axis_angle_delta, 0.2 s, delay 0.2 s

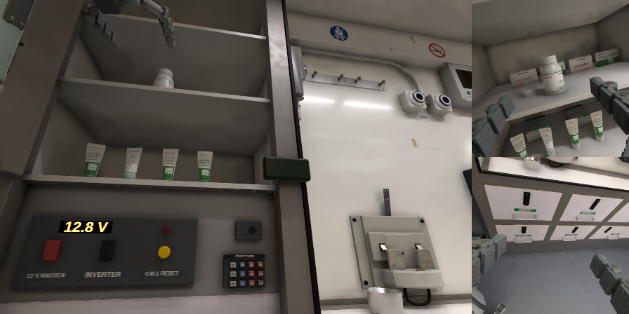R 438 -229 169, 73 33 -60, 46 -88 8, 116. L 319 418 549, 82 56 12, 57 -82 -1, 108. Camera 129 43 141, 76 53 36, 57 -82 0

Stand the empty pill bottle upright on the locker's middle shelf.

right position: 0.0 0.0 0.0
left position: -0.5 -0.3 0.1; rotation: -0.60 0.80 -0.06 0.4; gripper: 11.6
